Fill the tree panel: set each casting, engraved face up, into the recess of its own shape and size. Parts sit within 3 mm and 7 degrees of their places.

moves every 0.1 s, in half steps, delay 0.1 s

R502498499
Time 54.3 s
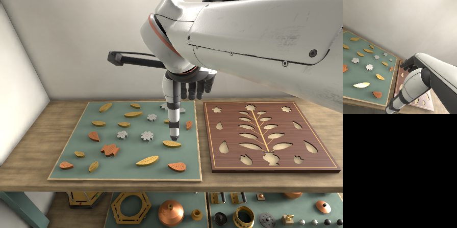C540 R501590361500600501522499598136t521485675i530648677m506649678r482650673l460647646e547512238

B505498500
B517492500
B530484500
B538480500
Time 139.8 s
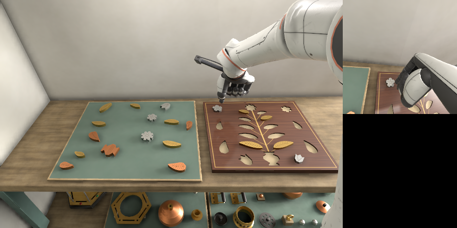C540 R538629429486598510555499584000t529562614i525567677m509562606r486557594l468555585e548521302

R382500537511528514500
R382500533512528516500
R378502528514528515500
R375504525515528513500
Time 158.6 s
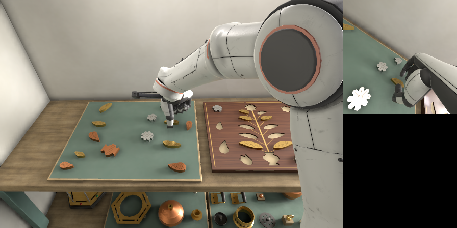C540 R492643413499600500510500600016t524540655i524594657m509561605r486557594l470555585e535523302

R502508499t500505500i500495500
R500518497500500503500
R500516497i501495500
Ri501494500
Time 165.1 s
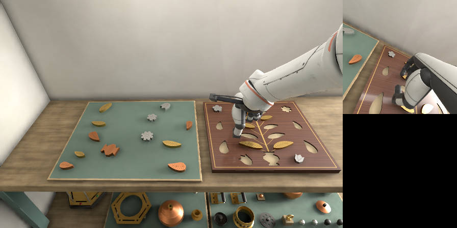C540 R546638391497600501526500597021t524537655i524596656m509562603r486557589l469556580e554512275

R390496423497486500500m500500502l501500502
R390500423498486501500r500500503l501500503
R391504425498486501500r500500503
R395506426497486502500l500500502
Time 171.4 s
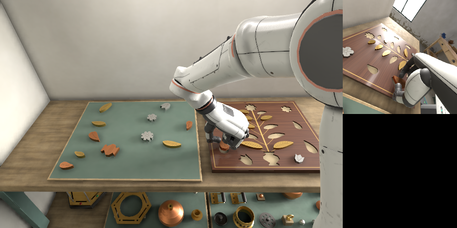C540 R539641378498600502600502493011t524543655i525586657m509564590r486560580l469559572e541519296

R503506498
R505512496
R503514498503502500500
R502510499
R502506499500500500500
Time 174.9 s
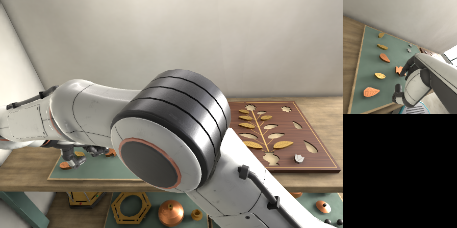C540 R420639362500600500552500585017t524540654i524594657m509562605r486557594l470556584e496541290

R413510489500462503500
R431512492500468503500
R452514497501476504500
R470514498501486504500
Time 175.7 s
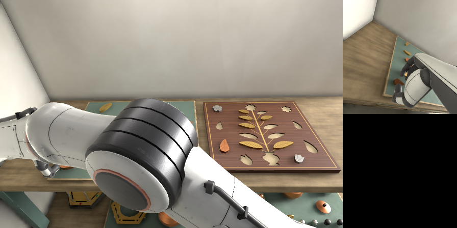C540 R402643360499600500528500596017t524540654i524594657m509562605r486557594l470556584e490547289

hold
R501510502498498501500t500505500i501494499
R501520502
R503516500i501495500
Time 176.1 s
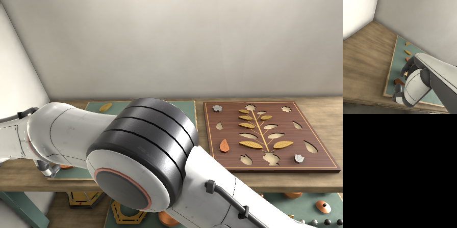C540 R402646360498600499527501596011t524543654i525590656m509562605r486557594l470556584e490547290

Ri500495500
Rt500501500
Rt500502500i500495500
Rt500503500i501495500
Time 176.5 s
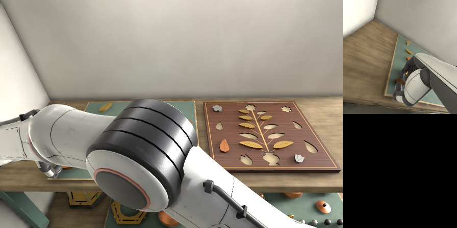C540 R402646360498600500527501596007t524545654i525585657m509562605r486557594l470556584e490547290

Rt500504500i501495500
Rt501503498i501497498m500500499r500500499l500500499
Rt501507496i501494496m500500496r500500496l500500497
R502496499t501511495i501491494m500500495l501501496
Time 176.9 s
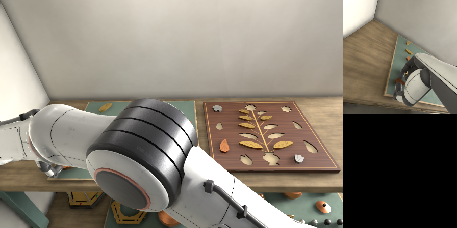C540 R402646360498600500527501596006t524545655i526584657m509562603r486557592l470556583e490547290

R500486500m500500495r500500496l501501496
R501474502t501512495i502489495m500500495r500500496l501501496
R501470502m500500496r500500496
R502478499m500500496r500501496l500501497
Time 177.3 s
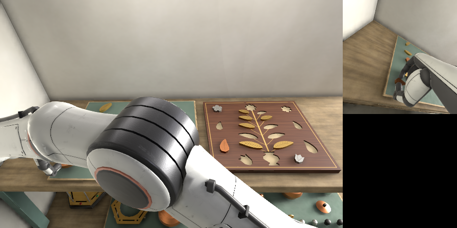C540 R402642361498600500527501596006t524545655i525584657m509562597r486557587l470557578e490546289

Rm500500496r500501496l500501497
hold
Rm500500496r500501496l500501497
R505498504
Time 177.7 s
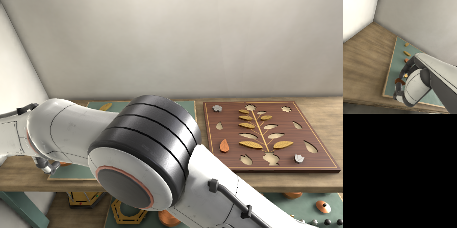C540 R402641360498600500527501596006t524545655i526583657m509562592r486558583l469558575e491546289

R518494517500496500500t502512495m500501497r499501497l500501498
R537490535500490500500m500502498r499502498
R564488560500480500500
R585488578498474501500
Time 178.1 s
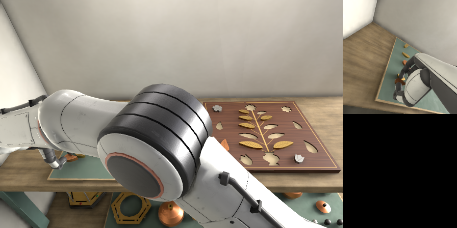C540 R410640368499600500519500598007t524545655i526583657m509564589r486560580l469559573e497540291

R601488586498470501500
R605488584500470500500
R605490578501470502500
R609490575501470502500
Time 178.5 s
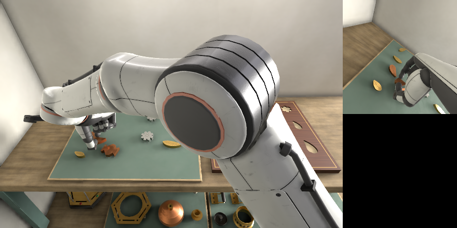C540 R432638386499600499496501600007t524545655i526583657m509564589r486560580l469559573e513530296

R612490570500470500500
R614490566500470500500
R607492557500472500500
R597492547500474500500
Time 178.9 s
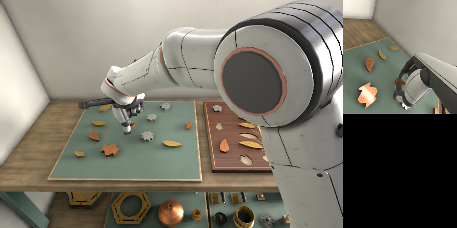C540 R456637401499600498473502596007t524545655i526583657m509564589r486560580l469559572e527525299

R584492537500478500500
R569490528501482502500
R561494521500484500500
R557494519500486500500
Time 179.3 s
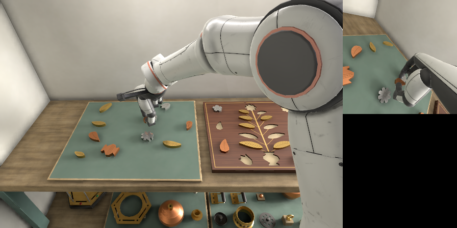C540 R472636408499600498459501591007t524545655i526583657m509564589r486560580l469559572e535523301

R556494517500486500500
R558494516500486500500
R563496517500484500500
R572496518500482500500
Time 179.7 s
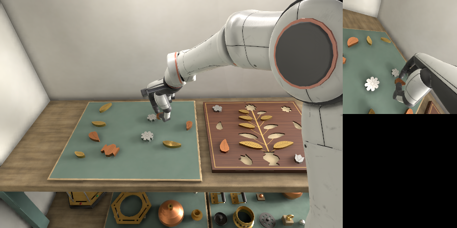C540 R485635412500600498449501586007t524545655i526583657m509564589r486560580l469559572e540522302

R581498516500480500500
R593498519500476500500
R609498517500472500500
R623498516498470501500
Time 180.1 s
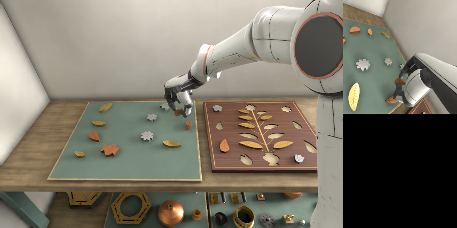C540 R505635416500600499435501576007t524545655i526583657m509564589r486560580l469559572e548523305

R631498513498470501500
R630500508499470498500t502513494i502490495r500502499
R632502502499468498500
R633500496499468498500
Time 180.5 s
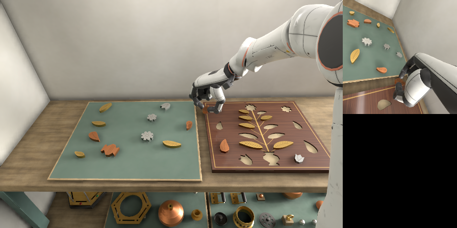C540 R533636418500600499419501559007t524546655i526584657m509564589r486561579l469559572e558526311

R637502491499468498500
R634504488499470498500
R633504483499470498500
R633504479498470497500
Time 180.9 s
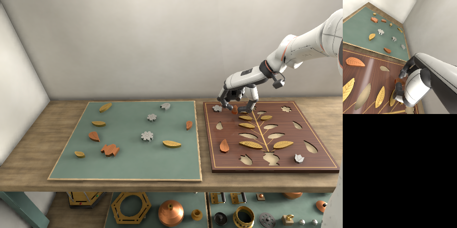C540 R562636415501600500408500539007t524546655i526584657m509564589r486561579l469559572e570531316

R633506473498472497500
R629506471496472498500
R622506469496474498500
R612508469498476497500
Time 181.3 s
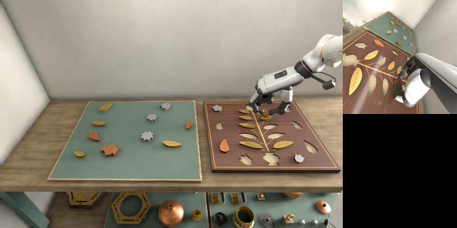C540 R590637410501600501402500519007t524546655i526584657m509564589r486561579l469559572e582538320

R598508470496478495500
R585508473496482495500
R564508478498486497500
R549508482498490497500
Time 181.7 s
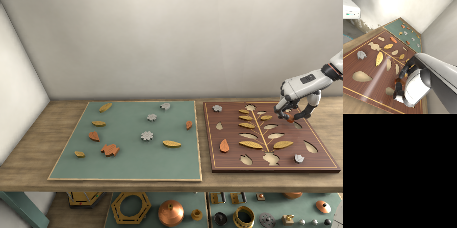C540 R609639404501600501400501506007t524546655i526584657m509564589r486561579l469559572e591545322

R533510487496492498500
R520508490
R509506495498498497500
hold
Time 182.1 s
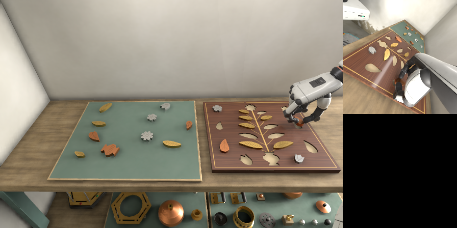C540 R614641402502600500400502502007t524546655i526584657m509564589r486561579l469559572e594548323

R499498498
hold
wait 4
R498498497
hold
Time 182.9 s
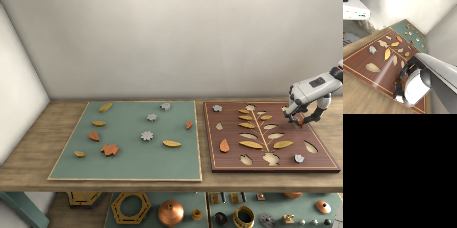C540 R614641402503600499400503502007t524546655i526584657m509564589r486561579l469559572e593547323

hold
hold
R499506498501498502500i501490496
R498512497
R499514496500498503500
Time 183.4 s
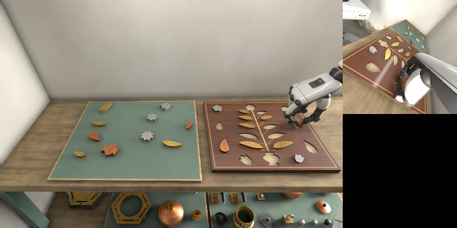C540 R614643402502600500400502501006t525546655i525584658m509564589r486561579l469559572e593548323

R500510497
R500508500
hold
R499500498
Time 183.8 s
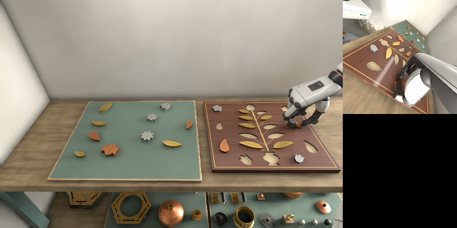C540 R614645402501600499400501500006t525546654i525584658m509564589r486561579l469559572e594549324

hold
hold
R499502498t501506497i501494497
Rt500499500i500499500
Ri500501500
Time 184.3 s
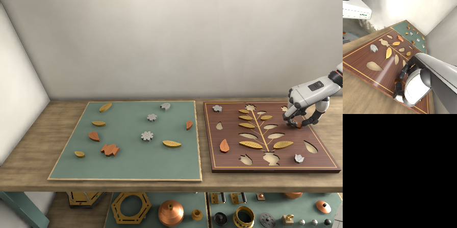C540 R614645402501600500400501500007t525546655i525584657m509564589r486561579l469559572e594549324

Rt500498500i500503500
R500490497t500498500
R496480498t500497500i499505500m500499502r500499501l500499501
R483478498502498499500t500497500i499506500m500499508r500498506l501497504
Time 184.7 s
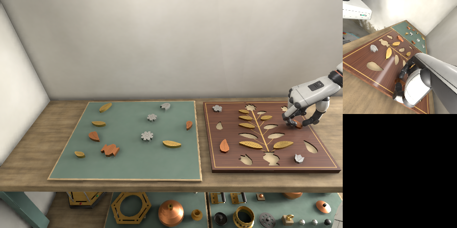C540 R613643402501600500400501500011t525543655i525587657m509564589r486561579l469559573e594548323

R462486499502494499500t500498500m500499508r500498505l501497508
R420488498503486500500i500502499m500500509r500498509l501498505
R383488499503480500500i500500499m499500508r500499506
R365488498503478500500t500501500m499499507r500500505l501500502
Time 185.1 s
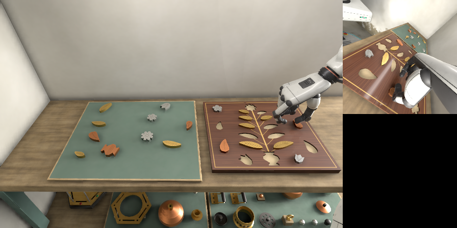C540 R597641402501600502400501491014t525541655i524592657m509562601r486558589l469556579e585542322

R368488496504478502500m500500503r500500503
R367488494504478502500m500500502r500500503l501500502
R367490491504476502500i500499500l500500503
R369492490502478503500r500499502
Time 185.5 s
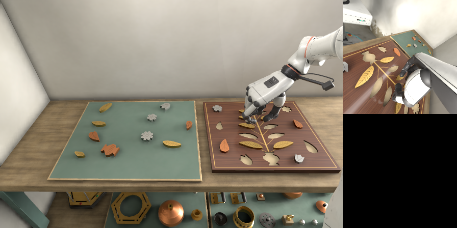C540 R568639402501600505404502474013t525542655i524592657m509562604r486558592l470556582e572535320

R369492490504478505500m500500501l500500503
R367492488504476505500
R369494484505476504500
R371494483504478505500
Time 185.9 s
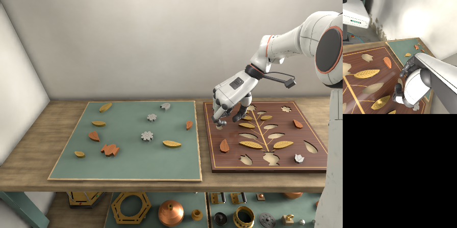C540 R539638400499600507410502457013t525542655i524592657m509562605r486557594l469555585e560532319

R373494482504478505500
R373496482504478505500
R367496478504478505500
R373498476504478505500
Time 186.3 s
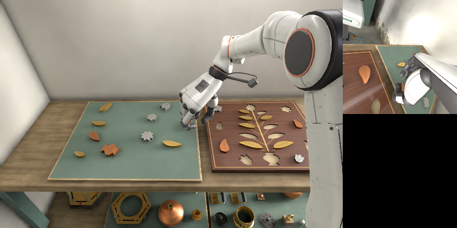C540 R510637396496600509418502443013t525542655i524592657m509562605r486557594l469556585e548532319

R372500475504476505500
R375500475504476505500
R375500472502478506500
R375500472503478508500
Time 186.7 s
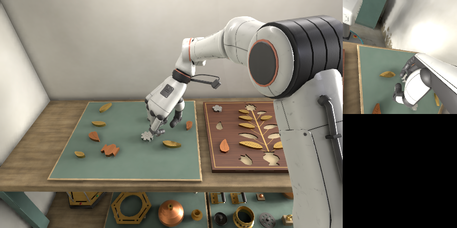C540 R481637391493599510430502429013t525542655i524592657m509562605r486557594l469556585e536536320

R374502471503478508500
R376502467504478505500
R372504465504476505500
R374504464503476508500
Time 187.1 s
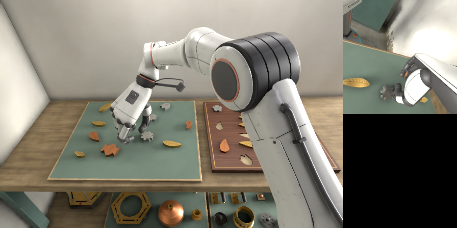C540 R453638384489599510443502418013t525542655i524592657m509562605r486557594l469556585e523543322

R378506463503478508500
R382506462502478506500
R390506466502480506500
R410508471502484506500
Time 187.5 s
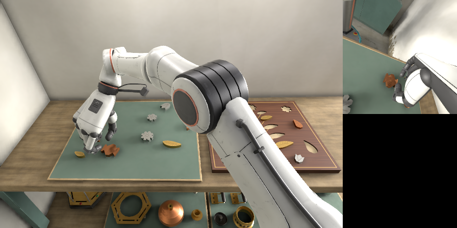C540 R426640376484598509458502409013t525542655i524592657m509562605r486557594l469556585e508556323

R429508476502486506500
R449508483502490506500
R465508487501494504500
R478508491500496503500
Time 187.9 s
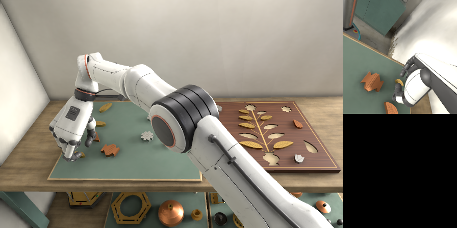C540 R413642372481598508465501406013t525542655i524592657m509562605r486557594l469556585e501565323

R486508495
R495504496
R500500497501500502500
R502498499
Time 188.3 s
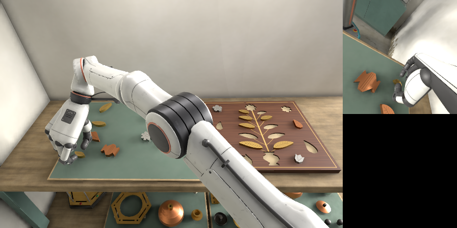C540 R411643371481598508466501406013t525542655i524592657m509562605r486557594l469556585e500568323

hold
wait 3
R504498499
hold
hold
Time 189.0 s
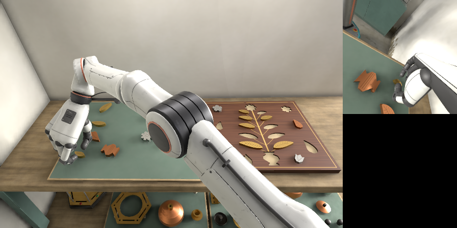C540 R412644372480598508466501406013t525542655i524592657m509562605r486557594l469556585e500567323

hold
R503508498t500504500i501495500
R503518498500498500500
R502514499t500504500i501495500
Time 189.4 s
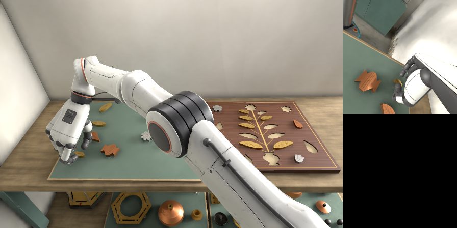C540 R412645371480598508467501406010t525544655i525589657m509562605r486557594l469556585e500568324

Ri500495500
R500496497t499502500i500495500
Rt499503500i500495500
Rt500503500i501494500
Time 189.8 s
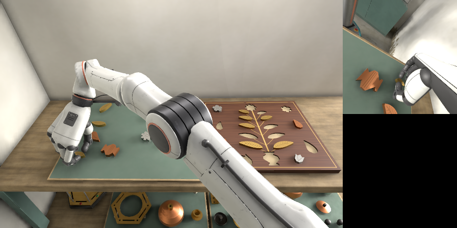C540 R412646371480598508467501406004t524547655i525583657m509562605r486557594l469556585e499569324

Rt500499500i500498500
Rt501502499i501497498m500500499r500500499l501500499
Rt501504498i501497497m500500496r500500496l501501496
R503492498t501505498i501496498m500500495
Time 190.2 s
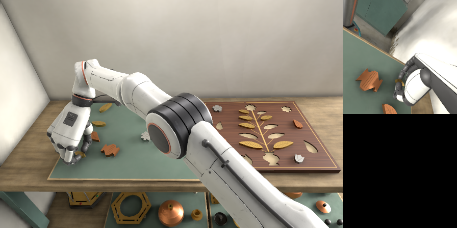C540 R412646371480598508467501406003t524548655i526581657m509562605r486557593l470556584e499569324

R503486498t500506498i500495498m500500495r500500496l500500496
R502474499i500494498m500500496r500501496l500500497
R502470499t501507497i501494497m500500496r500501496l500501497
R502478499t501508497i501493497m500500496r499501496l501501497
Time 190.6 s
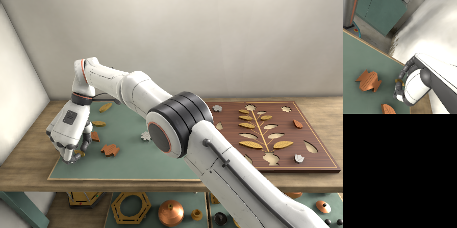C540 R412643371480598508467501406002t524548655i526581657m509562598r486558587l470556579e500567323

hold
Rt501509496i501492496m500501496r499501497l500501497
Ri502491495r500501497
R503498500500502500500t501510496i502490495m500501497r500501497l500501497
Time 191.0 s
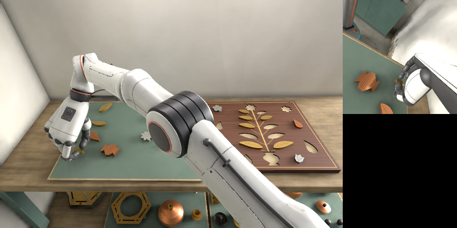C540 R412641371480598508467501406002t524548655i525582658m509563593r486558583l469558576e500568323

R513492507500506500500m500501497r500502497l500501498
R527486519500512500500
R551484537500524500500
R570486552500534500500
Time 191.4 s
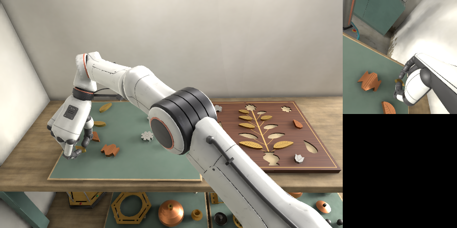C540 R416640375481598509461501408003t524548655i526581658m509564590r486560580l469559573e504561324

R587486564500542500500
R595488568500546500500
R604488569500548500500t501510495m500500499r499501499l501500499
R608488565500550500500
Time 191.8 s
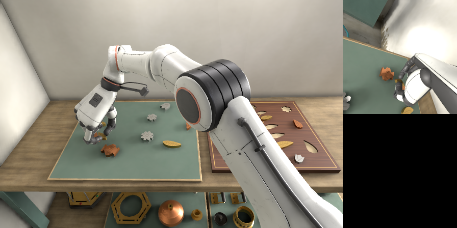C540 R435638390485598514433501426003t524548655i526581658m509564590r486560580l469559573e518548324

R613488565500552500500
R614490559500552500500
R618492558502552499500
R620492554502552499500
